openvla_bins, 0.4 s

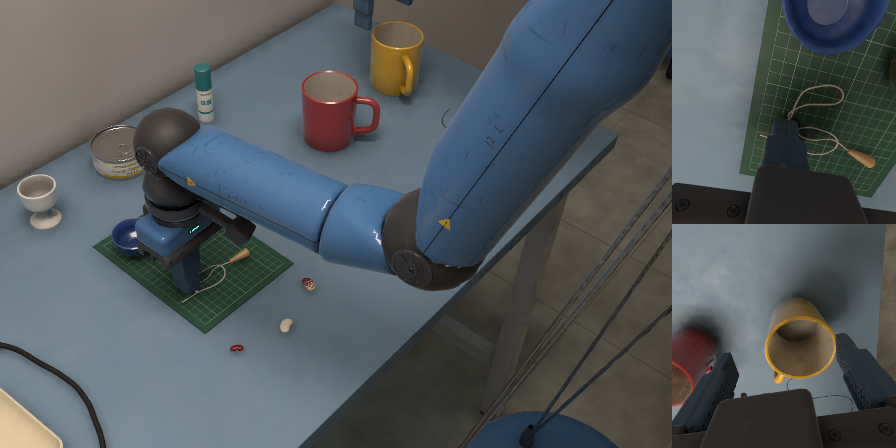R 76 -342 1318, -3 72 70, 65 -51 56, 94. L -189 72 1060, -4 72 70, 61 -53 58, 0. Camera 1614, 3 -72 -70

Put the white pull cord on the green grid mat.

128 128 128 128 128 128 255 128 129 128 128 128 128 1
